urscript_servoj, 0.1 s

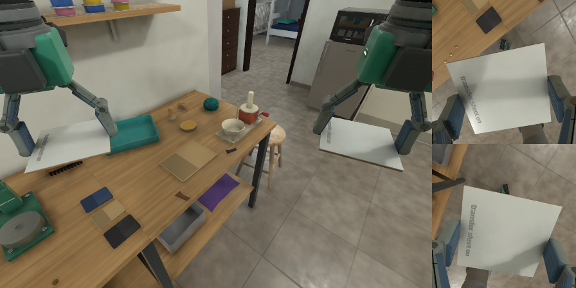R joints 159 33 45 122 -40 -71 82, 353 -207 1193, 0 1 -100, -42 -91 0, 89. L joints 170 21 31 122 -26 -62 67, 350 202 1192, -1 0 -100, 42 -91 -1, 89. Torso joints 355. Base. Head 0 40. Camera 128 -4 1368, 76 0 -64, 0 -100 0
servoj([2.7808, 0.5716, 0.7933, 2.1256, -0.6967, -1.2428, 1.4325]) # right
rq_move(59) # right
servoj([2.9662, 0.3646, 0.5358, 2.1322, -0.4555, -1.0905, 1.1628]) # left
rq_move(59) # left
set_torso([0.355])
set_base([0.000, 0.000, 0.0000])
set_head([-0.0002, 0.6967])

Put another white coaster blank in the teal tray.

servoj([2.7825, 0.5665, 0.7969, 2.1263, -0.6937, -1.2425, 1.4367]) # right
rq_move(122) # right
servoj([2.9709, 0.3709, 0.5322, 2.1377, -0.4576, -1.0894, 1.1616]) # left
rq_move(124) # left
set_base([0.024, -0.023, -0.0105])
set_head([-0.0021, 0.6975])
